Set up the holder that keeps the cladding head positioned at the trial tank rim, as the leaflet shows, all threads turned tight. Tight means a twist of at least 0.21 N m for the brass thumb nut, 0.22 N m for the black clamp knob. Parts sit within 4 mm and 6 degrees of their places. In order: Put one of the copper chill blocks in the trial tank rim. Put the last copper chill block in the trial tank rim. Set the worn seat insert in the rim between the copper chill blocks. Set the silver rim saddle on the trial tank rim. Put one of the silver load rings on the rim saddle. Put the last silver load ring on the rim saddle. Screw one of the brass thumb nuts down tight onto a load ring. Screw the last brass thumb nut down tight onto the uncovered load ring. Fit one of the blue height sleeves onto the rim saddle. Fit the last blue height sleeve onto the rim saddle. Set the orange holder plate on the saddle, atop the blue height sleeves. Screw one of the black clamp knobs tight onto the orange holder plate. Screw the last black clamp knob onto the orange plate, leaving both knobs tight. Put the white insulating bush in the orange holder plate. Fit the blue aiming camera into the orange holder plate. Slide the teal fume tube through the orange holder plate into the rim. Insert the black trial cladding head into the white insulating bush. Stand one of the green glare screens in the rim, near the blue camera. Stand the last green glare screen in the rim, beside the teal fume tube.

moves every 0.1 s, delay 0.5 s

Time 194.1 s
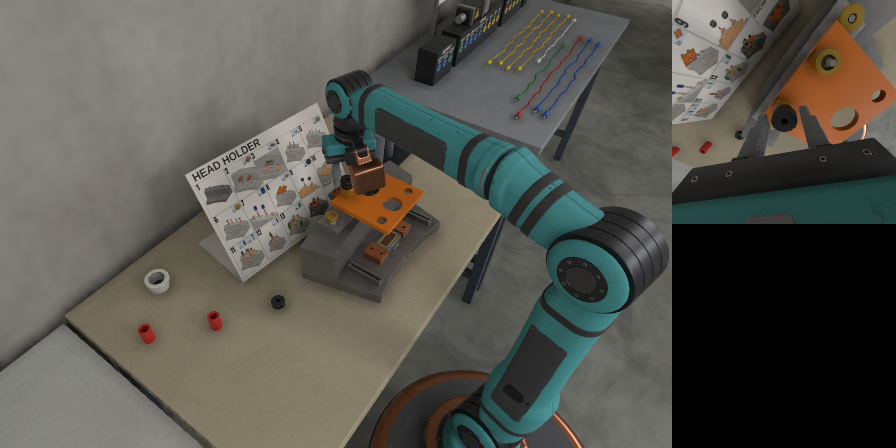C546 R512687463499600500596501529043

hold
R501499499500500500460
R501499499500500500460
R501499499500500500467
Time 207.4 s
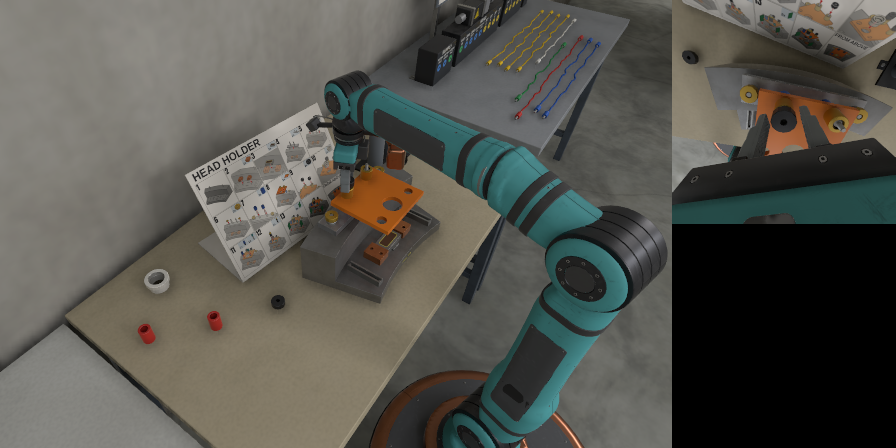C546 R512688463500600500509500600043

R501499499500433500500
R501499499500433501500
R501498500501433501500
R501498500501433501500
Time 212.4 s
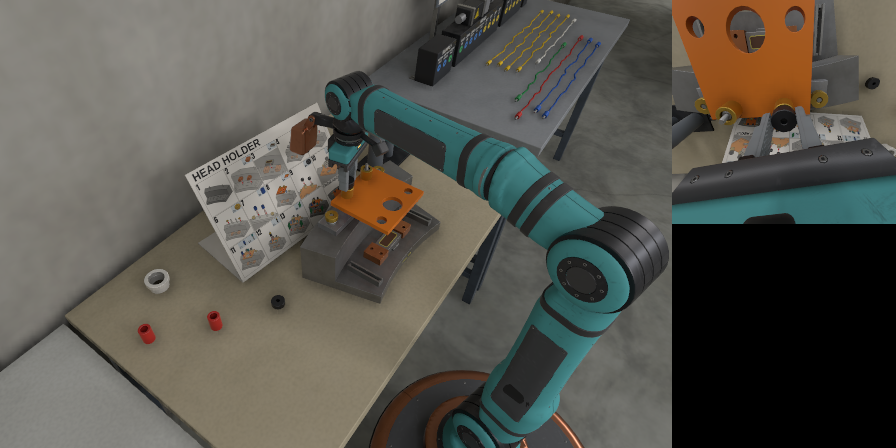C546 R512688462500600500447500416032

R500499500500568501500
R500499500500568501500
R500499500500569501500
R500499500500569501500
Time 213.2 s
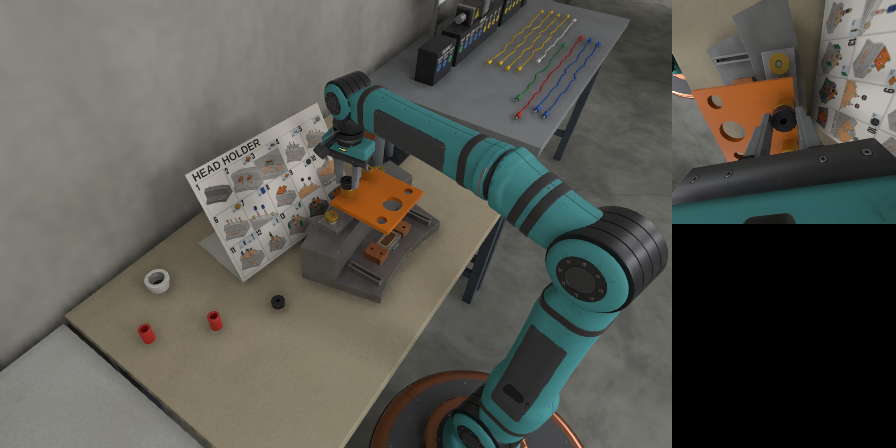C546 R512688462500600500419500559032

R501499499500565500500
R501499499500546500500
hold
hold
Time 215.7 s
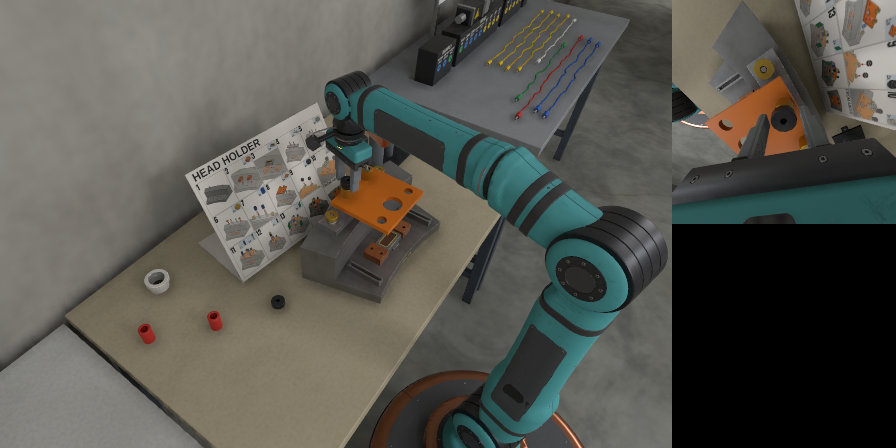C546 R512688463500600500433500574043

R501499500500432500500
R501499499500432500500
R501499499500432500500
R501499499500432501500
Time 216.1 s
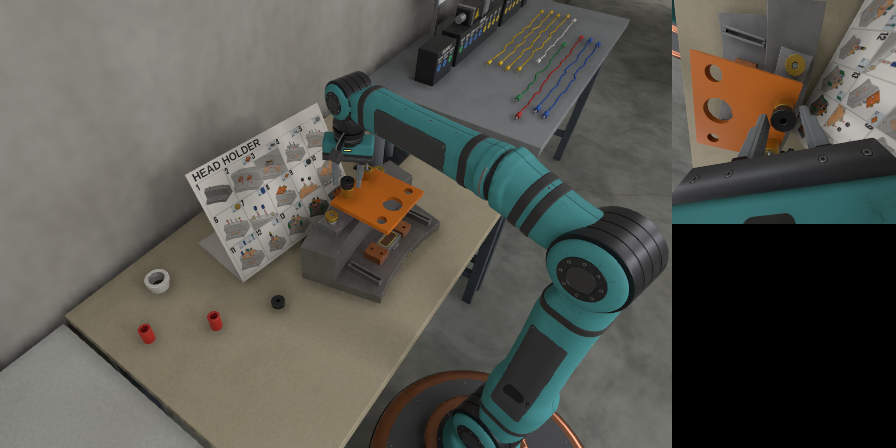C546 R512688462500600500400500501043

R501499499500432501500
R501499499500432501500
R501498499500432500500
R501499500500434500500
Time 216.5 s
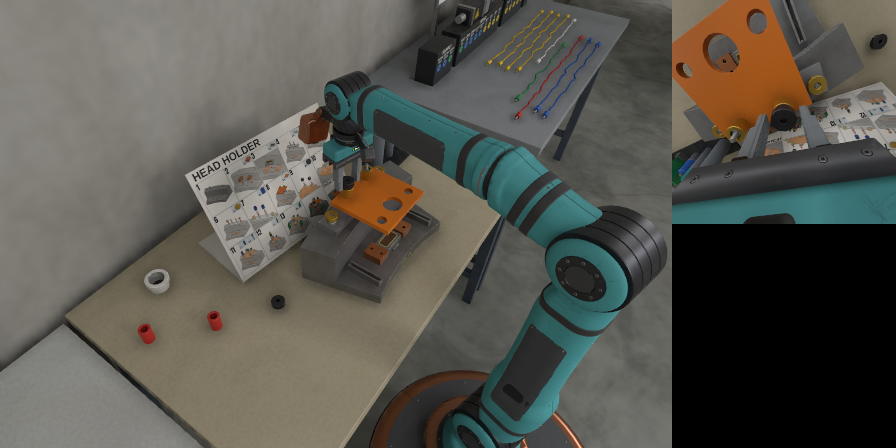C546 R512688463500600500431500428043

R501499500500444500500
R500499500500456500500
R500499499500474500500
R500499499500488500460
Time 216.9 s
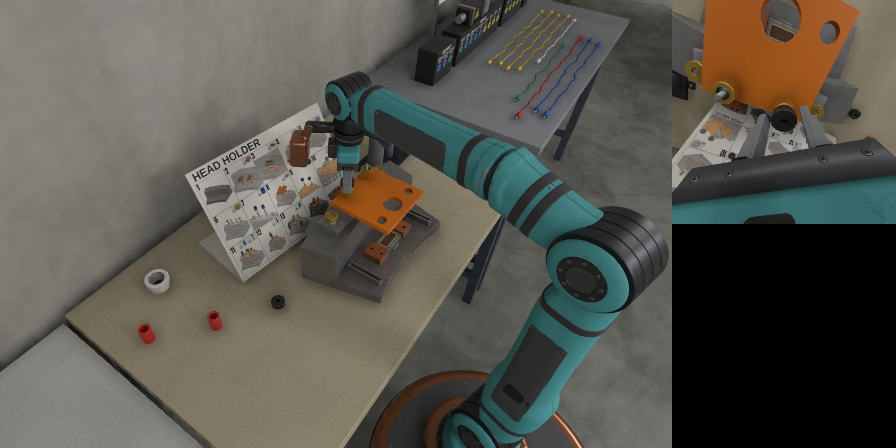C546 R512688463499600500506500400043

R501499499500497500460
R501498499500499500466
hold
R500498500500504500500
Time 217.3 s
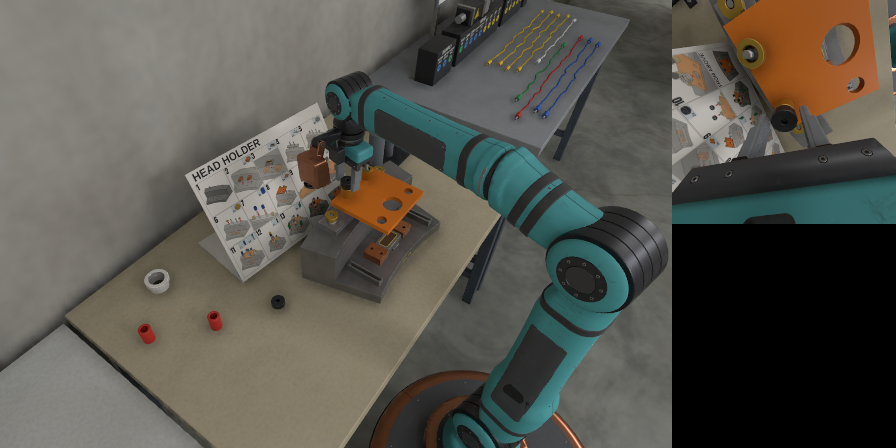C546 R512688463499600500569500427043

R500498500500523500500
R500499500500544500500
R500499500500560500500
R501499500500566500500
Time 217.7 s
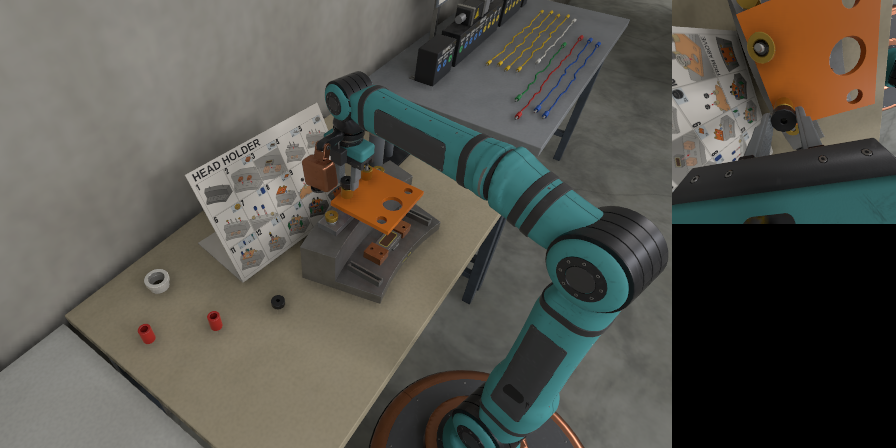C546 R512688462500600500576500435032

R501499500500568500500
R501499500500569500500
R501499499500569500500
R500499499500568500500
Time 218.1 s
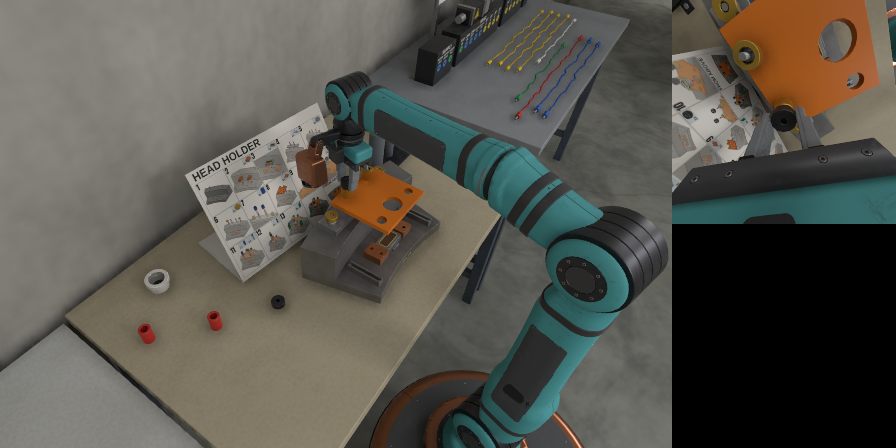C546 R512688462500600500553500415032

R500499499500568500500
R500499499500568500500
R500499499500568500500
R500498499499567500500
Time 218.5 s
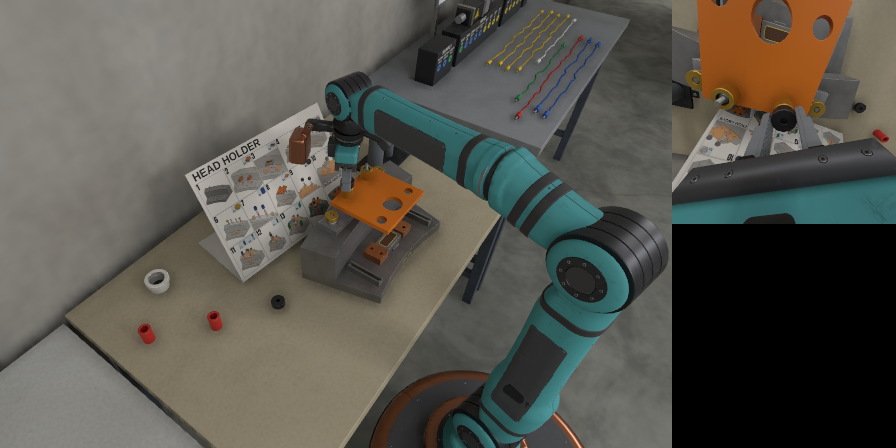C546 R512688463500600500475500403032

R500498499499567501500
R500498499500568501500
R500498499500568500500
R500498499500569500500
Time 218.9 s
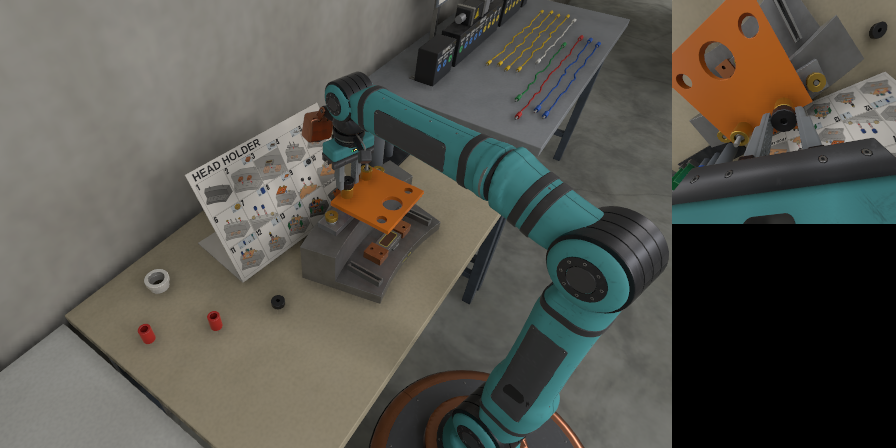C546 R512688463500600500412500452032

R500498499500569500500
R500498499500569500500
R500498500500565500500
R501498500499545500500
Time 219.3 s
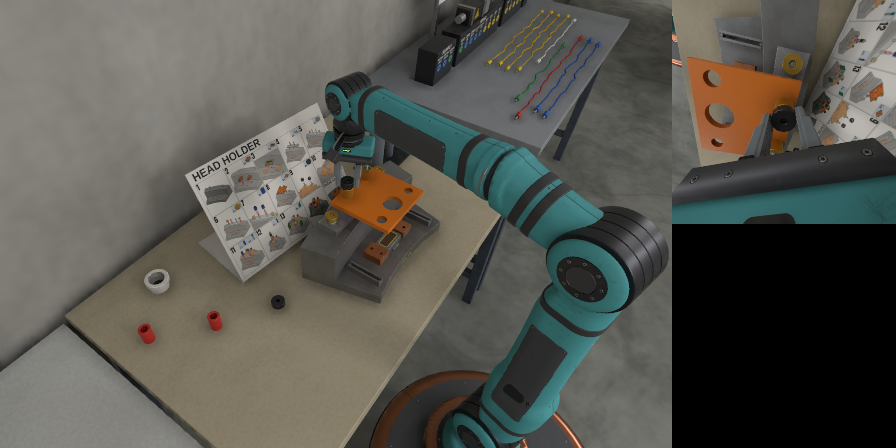C546 R512688463500600500404500529032

R501499500500524500500
hold
R500499499500503500500
hold
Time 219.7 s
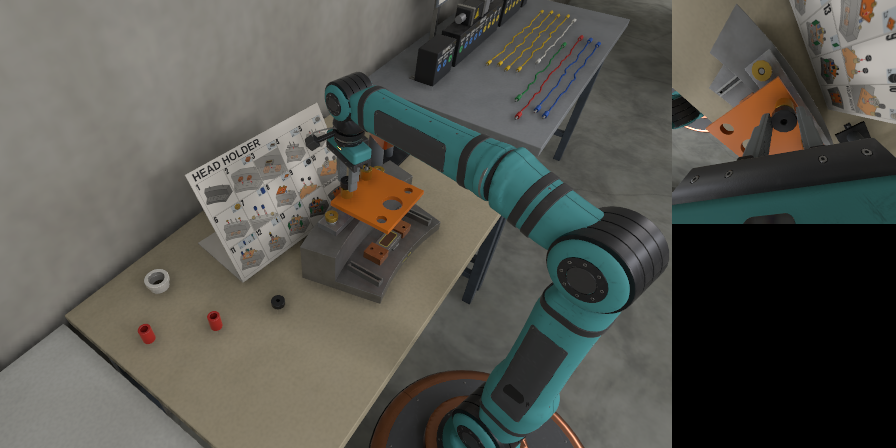C546 R512688462500600501454499589034

R500499499500502501512
hold
hold
R501494499
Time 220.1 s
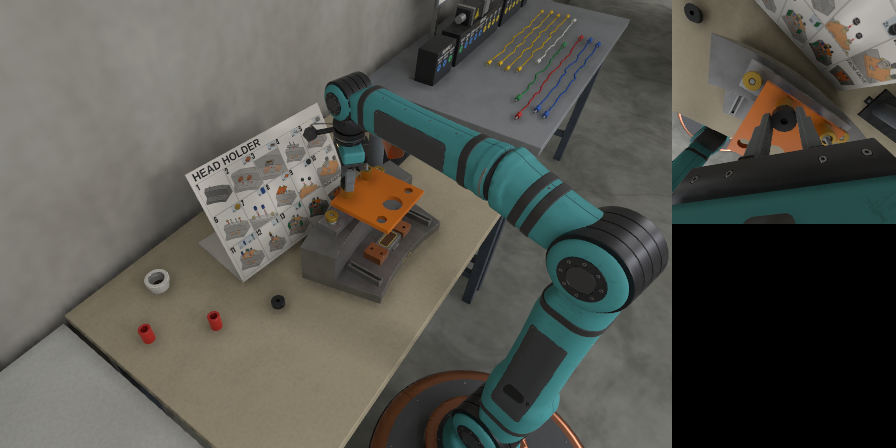C546 R512688463500600500481500598032

R501488499
R498478496500498500500
R495471492500494500500
R487473484500487500500
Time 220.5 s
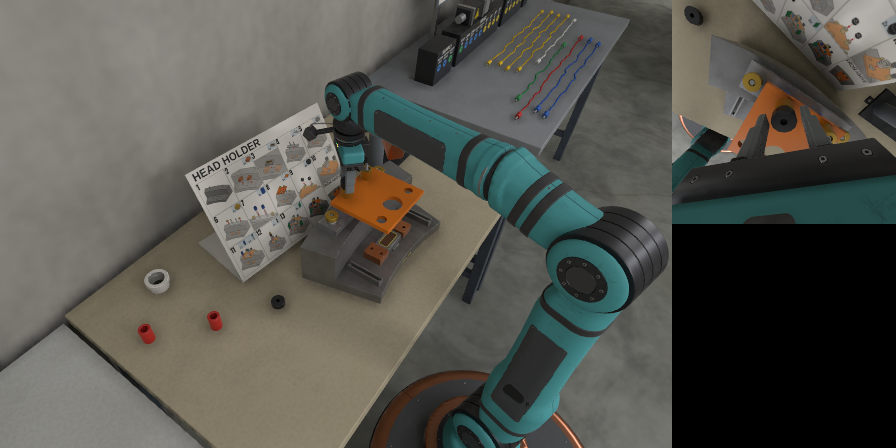C546 R512688463499600500482500598044

R480484474500480500503
R471502464500472500500
R465519455500465500500
R461533450500461500500
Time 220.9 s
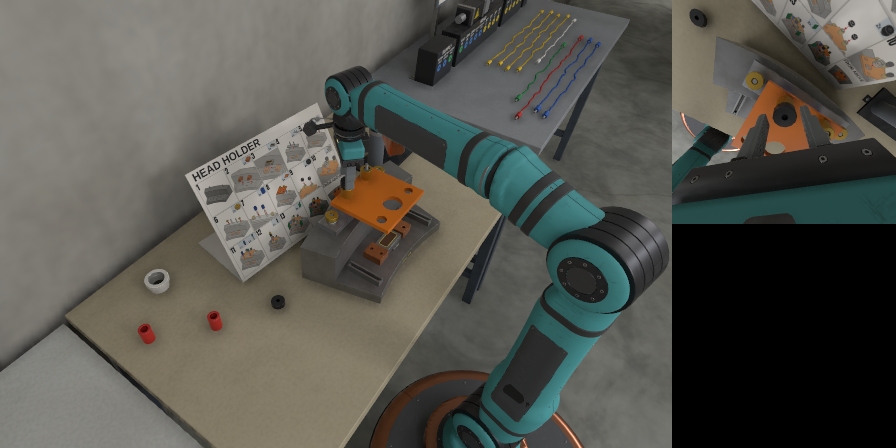C546 R511684462499600500481500598044

R459541448500460500500
R459545448500460501500
R460547449500460501503
R461549450500461501500
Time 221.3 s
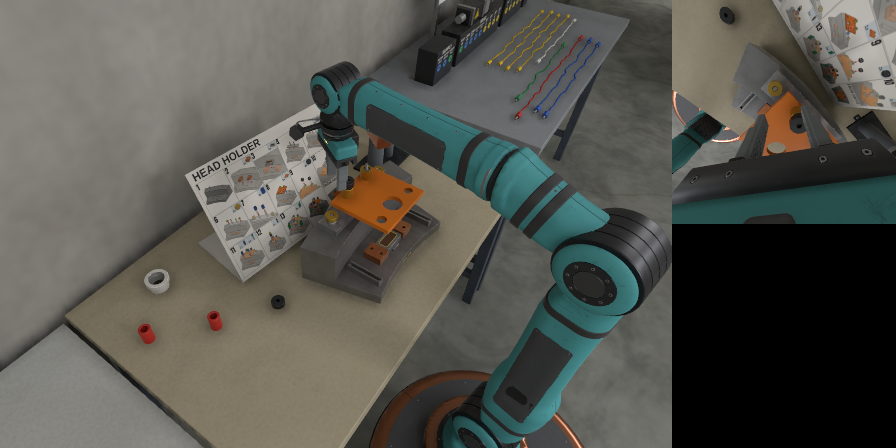C546 R504680453500600500457500590047

R462552451500462501500
R465555456499466501500
R470556461499470501500
R477554470499477501500
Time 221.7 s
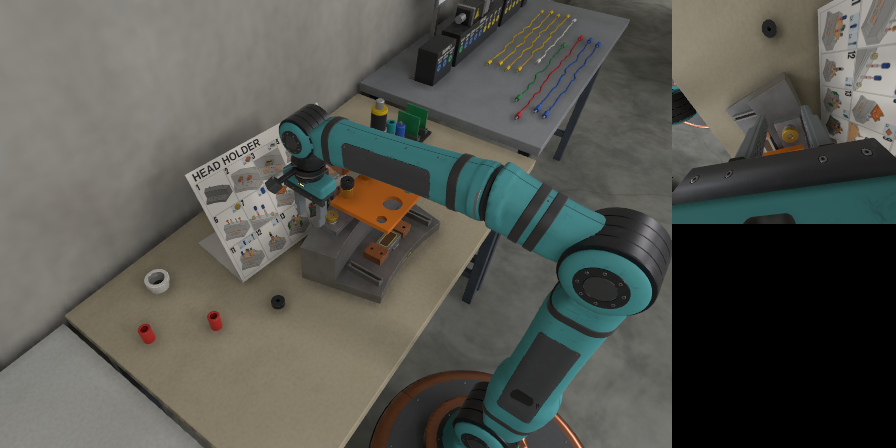C546 R489694436500600501420500560049

R484550479500484501500
R491541488500491501500
R497529494
R500516497
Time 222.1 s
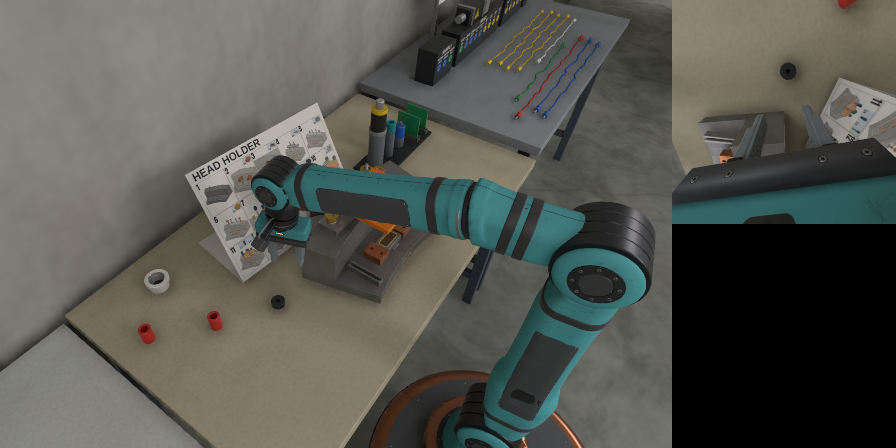C546 R476712420500600500402500520050

R501507499500499500500
hold
hold
R501499500
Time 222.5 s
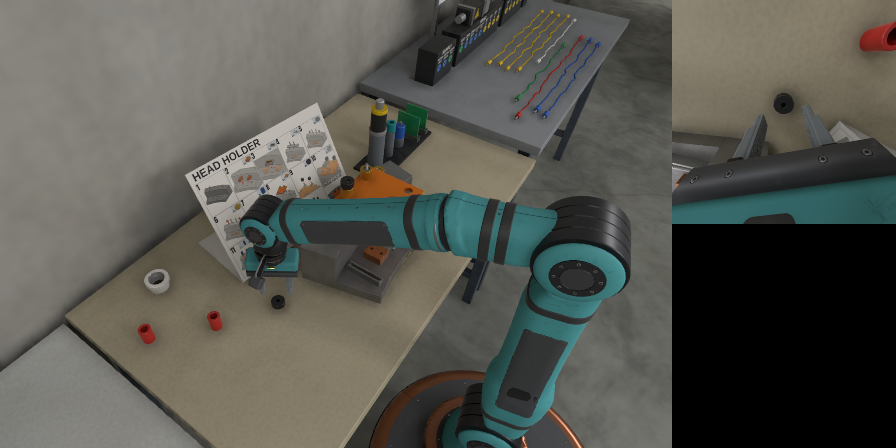C546 R471729413500600500400500502050

hold
hold
hold
R501499499
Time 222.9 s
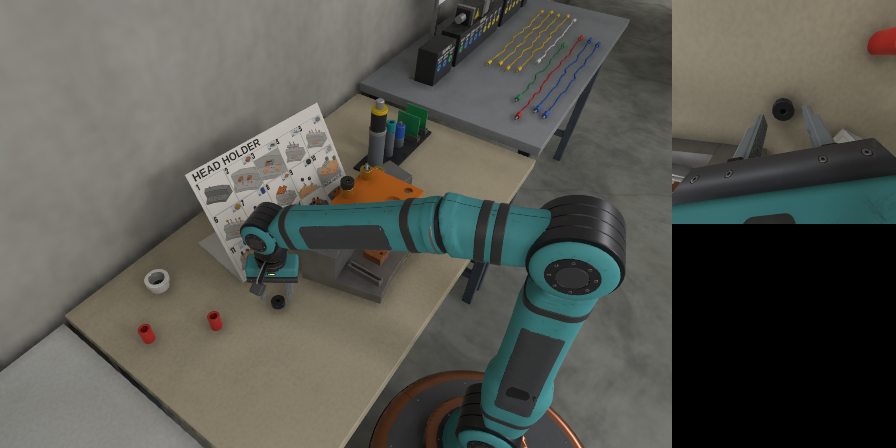C546 R470732413500600500400500500050

R502503499
R502508499
R502513500
R502515500
R502513500
R501510499
hold
R501502499500500500460
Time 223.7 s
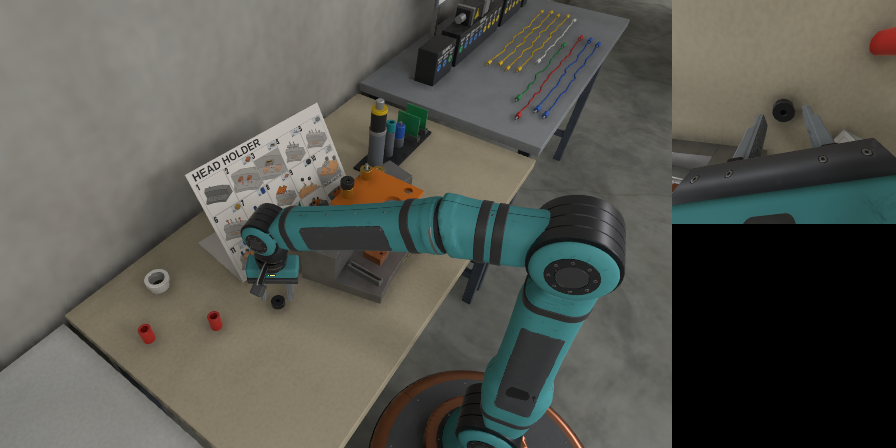C546 R471734413500600500400500500050

R501499500500500500460
R501499500500500500462
hold
R501498499
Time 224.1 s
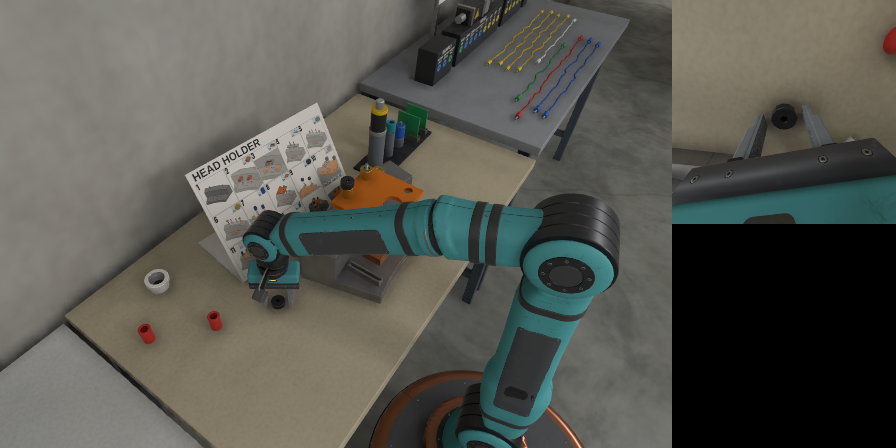C546 R471739413500600500400500500050

R501492499
R501483500
R502467500
R503452501500499501500
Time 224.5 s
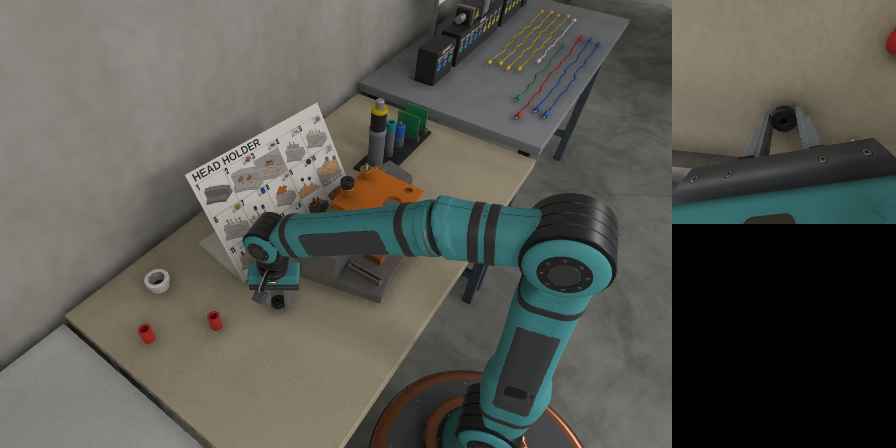C546 R471739413500600500400500500033

R505437504500496500500
R508428509500493500500
R513425515500488500500
R519427522500483500500
R527433531500476500500
